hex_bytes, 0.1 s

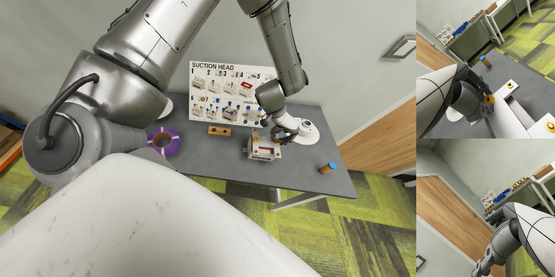R 574 293 -109, 34 17 92, 94 -6 -34, 104, tips 9 -10 133, 25 112 135, 7 113 135, -11 113 131. L 299 504 323, 1 100 1, -96 1 29, 14, tips 16 -35 134, 25 -68 136, 6 -63 134, -11 -47 60. Base. Head 38 57. Camera 619, 0 84 55, 100 0 0

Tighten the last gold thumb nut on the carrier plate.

80080080080080080000080080080080080080080080080080080080080C7FE800801803807FF57FA87783F80C7B88208007E680D800800800800800800800800
